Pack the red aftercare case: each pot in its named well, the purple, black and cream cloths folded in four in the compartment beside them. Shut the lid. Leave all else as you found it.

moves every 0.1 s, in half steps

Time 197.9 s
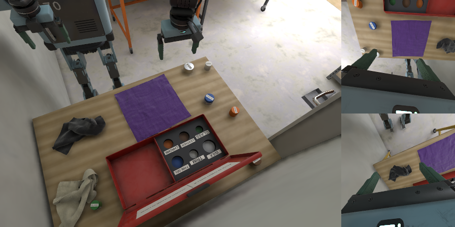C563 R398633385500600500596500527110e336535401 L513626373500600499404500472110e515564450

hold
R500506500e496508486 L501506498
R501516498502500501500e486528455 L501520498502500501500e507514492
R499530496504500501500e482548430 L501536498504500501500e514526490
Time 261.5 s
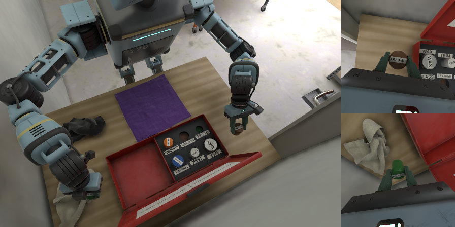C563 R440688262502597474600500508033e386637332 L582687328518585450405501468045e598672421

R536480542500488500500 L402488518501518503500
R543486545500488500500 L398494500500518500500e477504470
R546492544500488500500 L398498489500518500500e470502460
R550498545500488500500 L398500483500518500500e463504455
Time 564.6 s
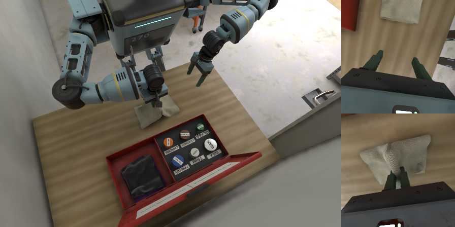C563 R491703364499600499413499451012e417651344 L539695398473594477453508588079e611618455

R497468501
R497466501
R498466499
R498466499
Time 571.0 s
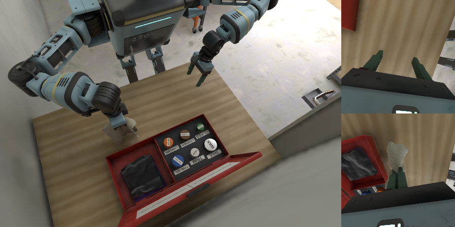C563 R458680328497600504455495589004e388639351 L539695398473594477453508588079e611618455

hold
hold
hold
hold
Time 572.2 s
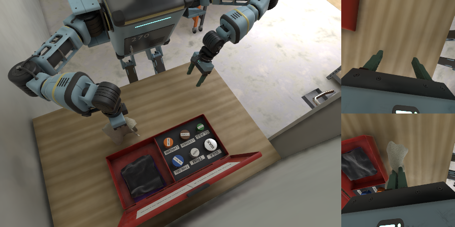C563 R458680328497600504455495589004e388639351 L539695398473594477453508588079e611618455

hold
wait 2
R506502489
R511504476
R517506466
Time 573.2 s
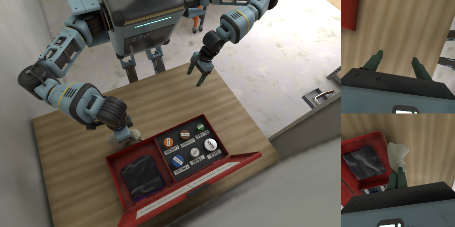C563 R463682316497600505455495589004e396639348 L539695398474594477453508588079e611618455

R520508461498500499500
R521506459496500499500
R521504459494500498500
R521504459495500496500
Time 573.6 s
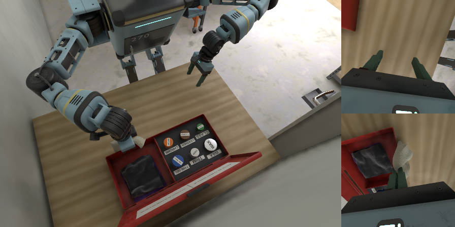C563 R468684307498600502455497589004e403640346 L539695398474594477453508588079e611618455

R520506461495500496500
R520506462
R519504464494500498500
R519504464494500498500
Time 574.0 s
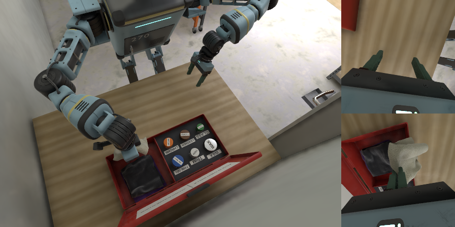C563 R471685299500600500455500589004e410640344 L539695398474594477453508588079e611618455

R518506466494500498500
R517504470494500498500
R513504475494500498500
R507502486
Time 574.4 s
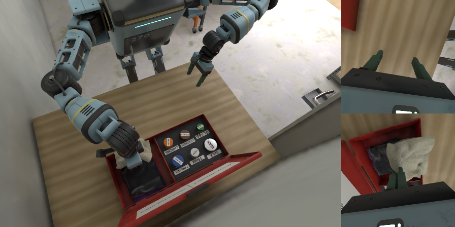C563 R475686292501600496455505589004e415640344 L539695398473594477453508588079e611618455

hold
hold
hold
hold
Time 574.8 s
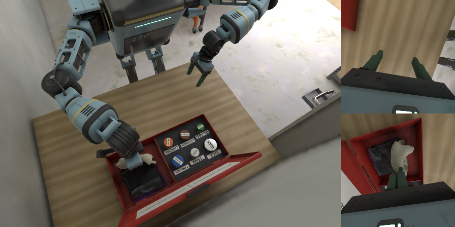C563 R475686292501600495455505589004e416640344 L539695398473594477453508588079e611618455

hold
hold
hold
hold
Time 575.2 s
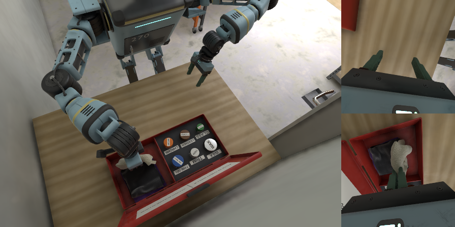C563 R475686292501600495455505589004e416640344 L539695398473594477453508588079e611618455

hold
hold
hold
hold
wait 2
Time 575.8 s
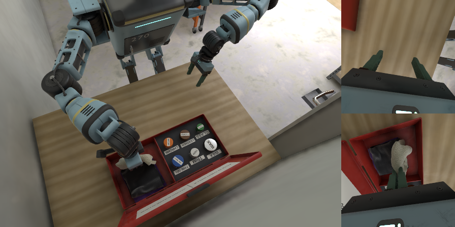C563 R475686292501600495455505589004e416640344 L539695398473594477453508588079e611618455

R503506491497502497500
R508510484495502496500
R512514479495500496500
R514514478494500498500
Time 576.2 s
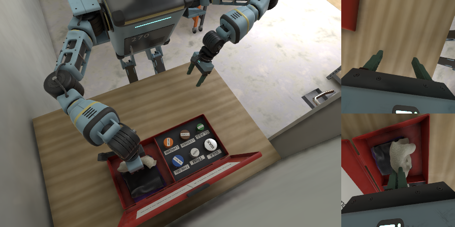C563 R477688288504600492456509589004e417641344 L539695398473594477453508588079e611618455

R512516477492500497500
R512516477492500497500
R512518479495500496500
R512520479495500496500
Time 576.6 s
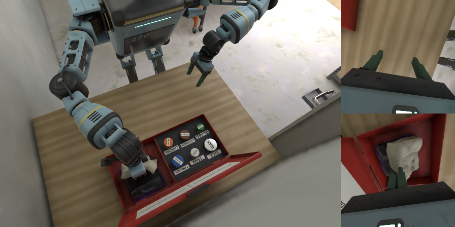C563 R479692283506599488456513589004e420642344 L539695398473594477453508588079e611618455

R509520480493500495500
R509522480492500497500
R509522480494500498500
R510520482495500496500
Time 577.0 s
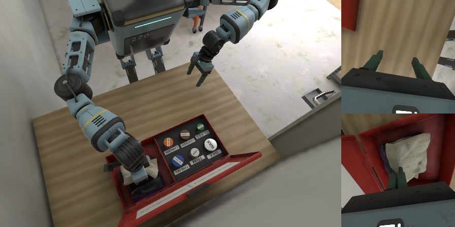C563 R481697279508598484456518588004e423644344 L539695398473594477453508588079e611618455

R510520484495500496500
R507520486494500498500
R507518486494500498500
R507516487494500498500
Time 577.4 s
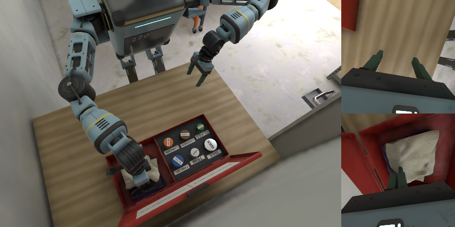C563 R483701276510597480456522587004e425646344 L539695398473594477453508588079e611618455

R506518489
R506518489497500497500
R506518489495502496500
R506516489
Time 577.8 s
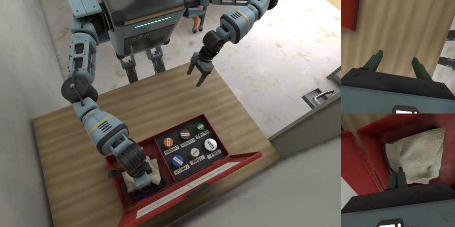C563 R484705273511597477457526587004e427649344 L539695398473594477453508588079e611618455

R506516489496500499500
R506514489496500499500
R504510495
hold
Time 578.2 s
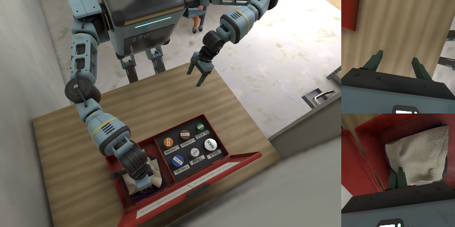C563 R485707272512596475457527586004e429650345 L539695398473594477453508588079e611618455

hold
hold
R501500498500500500514
R501502498500500500523
R501500498
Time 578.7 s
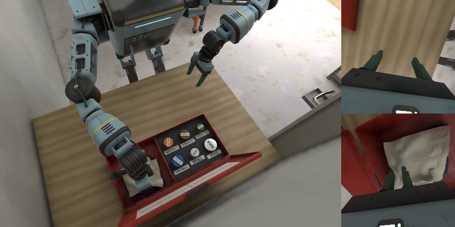C563 R485707272512596475457527586027e430650345 L539695398473594477453508588079e611618455

R500496500
R502484501
R500476500500500500503
R500472500
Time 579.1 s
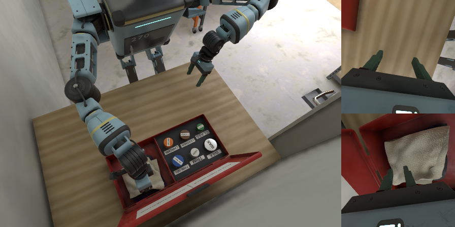C563 R485705272512596475457527586030e429649344 L539695398473594477453508588079e611618455

R499470502
R501470504
R499472510502500501509
R496472522506500502500e486480497
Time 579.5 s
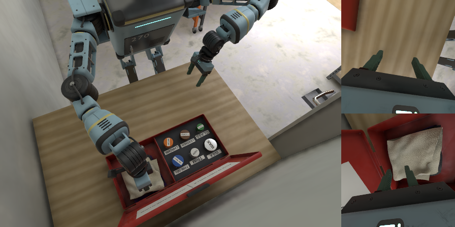C563 R485698273512596476457527586039e428646344 L539695398473594477453508588079e611618455

R495470532508500503508
R495470538509500505500
R496472541509498505504
R497476533507500505500
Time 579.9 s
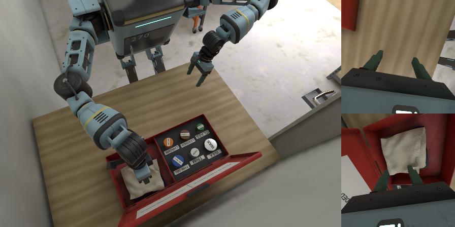C563 R484692281509598481456521588051e423642344 L539695398473594477453508588079e611618455

R496484524506500502500
R500492513504500501500
R499498504
R500500500
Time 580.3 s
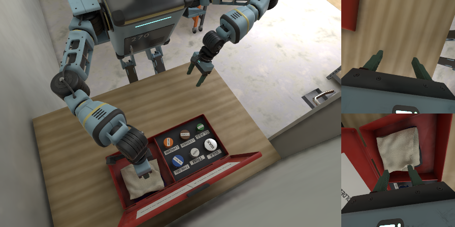C563 R484689284508598484456518588051e422641344 L539695398473594477453508588079e611618455

hold
R500498500500498500500
R502494501497496501500
R506490502496490501505
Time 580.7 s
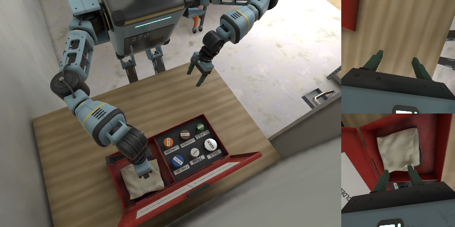C563 R484689284507598483455518587051e422640344 L539695398473594477453508588079e611618455

R509484505491484501500
R511476506486478504509
R513470507482474502500
R514468507482472502505
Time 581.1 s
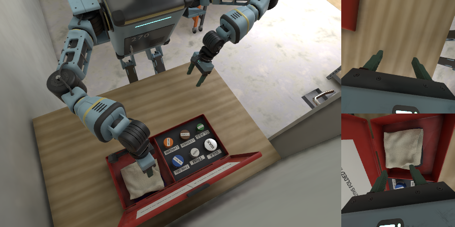C563 R486684285509597475442525577060e419639344 L539695398473594477453508588079e611618455

R514466507482470504500
R514466507482470504504
R516468508482472502500
R516468508482472502505
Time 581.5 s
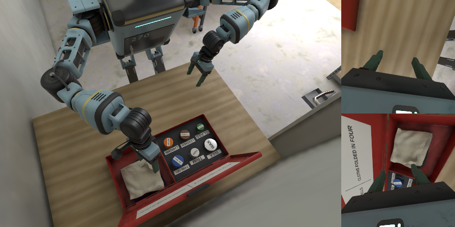C563 R490677287513593465426532558069e416636344 L539695398473594477453508588079e611618455

R517468506482470504500
R518468504482470504504
R520468505482472502500
R518466502480472503504
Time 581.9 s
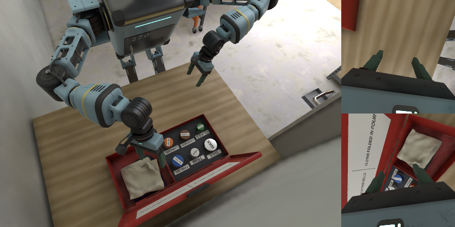C563 R494670288519588456414536535078e414634344 L539695398473594477453508588079e611618455

R521466501479472505500
R522466499478474507504
R525464496478478509500
R527462495477480511504
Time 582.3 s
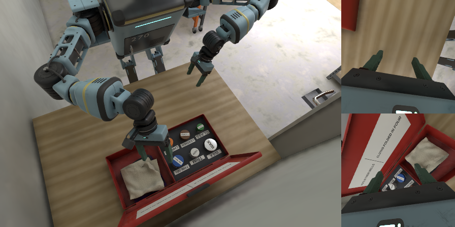C563 R498662287524581447407535512086e415631344 L539695398473594477453508588079e611618455

R528462493475478510500e519476500
R529462491474478512503
R529462489474480512500
R532464488475480510504
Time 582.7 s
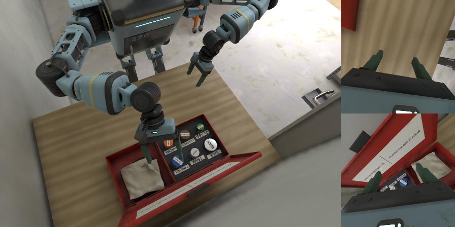C563 R505654285526573436404526490093e419626345 L539695398473594477453508588079e611618455

R530464487475478510500
R529464489475478510504
R531462490475480510500
R531462490475480510503
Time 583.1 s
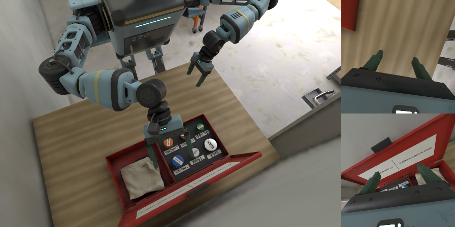C563 R511647283531564430405516473101e422624345 L539695398473594477453508588079e611618455

R529466489477480511500
R527470490480482510500
R519476494485486507500
R512484496490492505500
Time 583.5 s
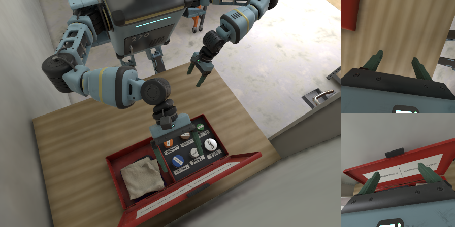C563 R517639280537554425410502457104e425622345 L539695398473594477453508588079e611618455

R507492498493496502500
R503498499498498499500
R500502500
hold
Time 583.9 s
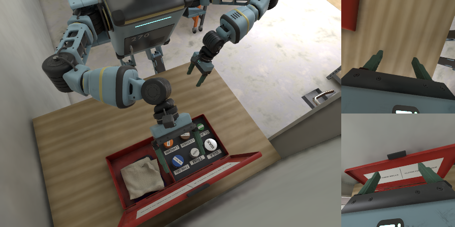C563 R518638280538553424411500455104e425622345 L539695398473594477453508588079e611618455

hold
hold
R503502491
R509504480
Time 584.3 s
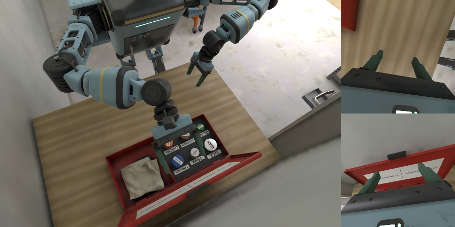C563 R519638278538553424410500455104e426622345 L539695398473594477453508588079e611618455

R515508469
R520508462500500500497
R520508461
R520508461
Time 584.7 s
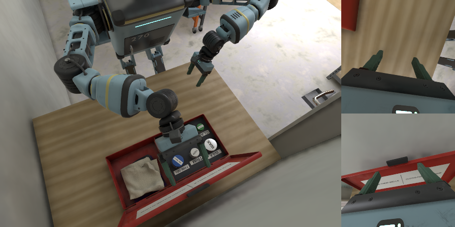C563 R522640270538553424410500455101e433623346 L539695398474594477453508588079e611618455

R520510461
R520508461500500500497
R516506467
R512504477
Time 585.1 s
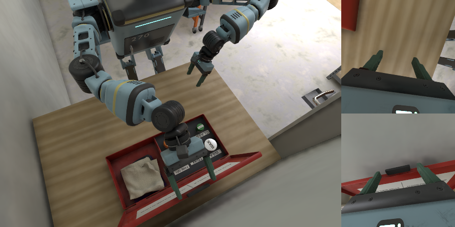C563 R526642263538553424411500455098e442625347 L539695398474594477453508588079e611618455

R506502489
R501500496
hold
hold
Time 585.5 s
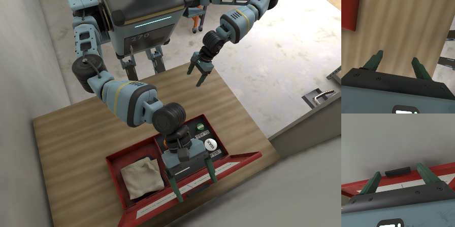C563 R527642262538553424411500455098e444625348 L539695398473594477453508588079e611618455

R501506498500500500496
R504510495500500500492
R505512493
R505512493500500500496
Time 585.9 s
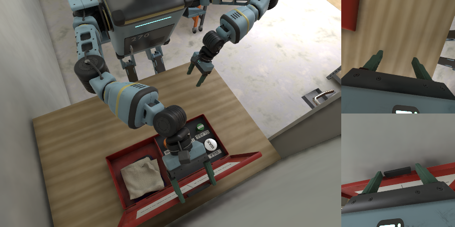C563 R527644260538553424411500455086e446626348 L539695398473594477453508588079e611618455

R504512495
R504512495
hold
hold
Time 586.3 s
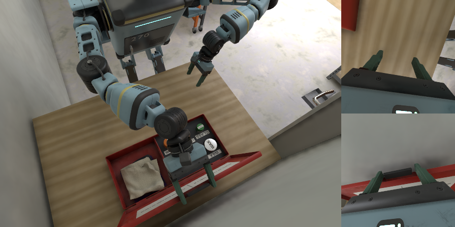C563 R528645259538552424411499455086e447627348 L539695398473594477453508588079e611618455

hold
R500508500503502499496
hold
hold
R501508503503500499496
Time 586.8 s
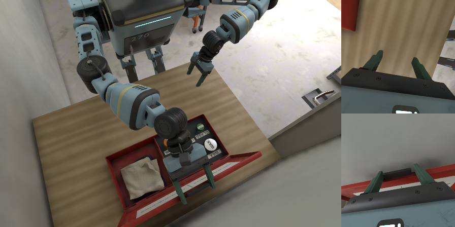C563 R528645259538552423410499456083e447627348 L539695398473594477453508588079e611618455

hold
R503508503503500499496
hold
R504508501504500499496
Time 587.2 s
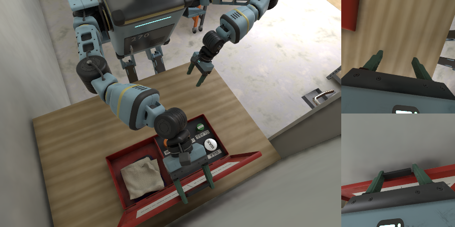C563 R528645259538551423410499455076e447627348 L539695398473594477453508588079e611618455

hold
R499508502503500499496
hold
R498508499503502499496
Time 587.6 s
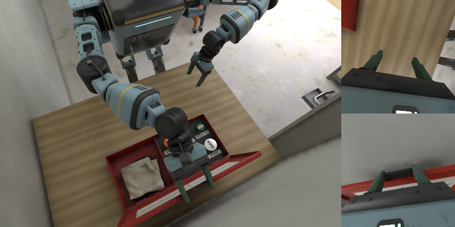C563 R528645260538552423411499455070e447627348 L539695398473594477453508588079e611618455

hold
hold
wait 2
R494502504
R492494512
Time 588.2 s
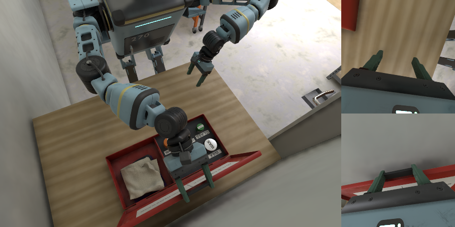C563 R528645260538552423411499455070e446627348 L539695398473594477453508588079e611618455

R485490524
R480488533e455482490
R475488540
R473490546
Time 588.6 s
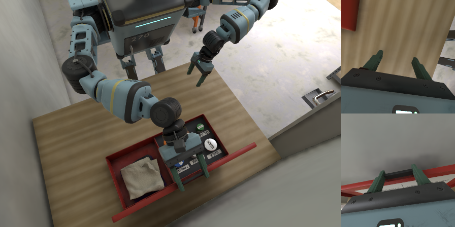C563 R524643268538552424411499455070e437625346 L539695398473594477453508588079e611618455

R472492548
R473494546
R473496546
R472496548
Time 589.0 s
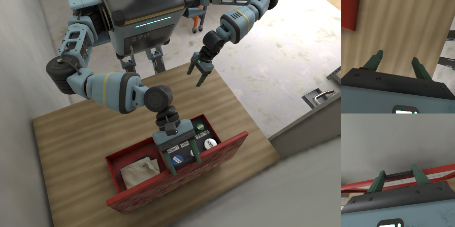C563 R519643278538553424411499455070e427624345 L539695397473594477453508588079e611618455

R472500548
R474502548
R474506548e466496499
R478508545e468496501
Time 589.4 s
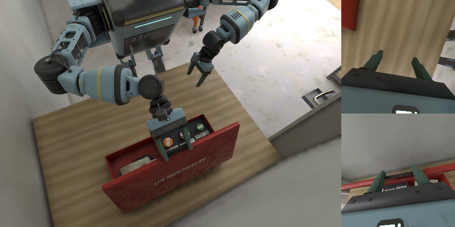C563 R513645288538552424410500456070e418623345 L539695397473594477453508588079e611618455

R482506538
R486504527
R492502516
R497498508
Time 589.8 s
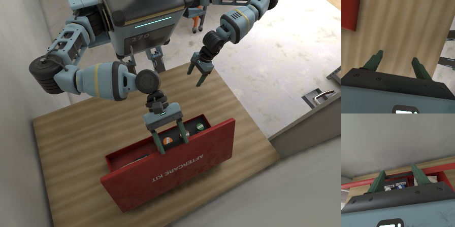C563 R511646293538553424410500456070e414624345 L539695397473594477453508588079e611618455

hold
hold
R495502513500500500490
R489510524
R484518533
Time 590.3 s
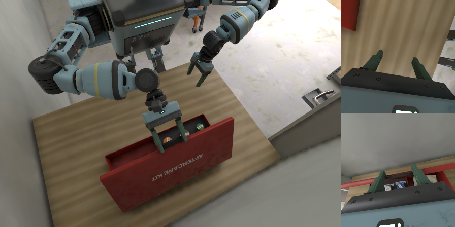C563 R510647295537552423410499456070e413624345 L539695397473594477453508588079e611618455

R480524538
R480528539
R480530538e480508502
R483534536e478512501
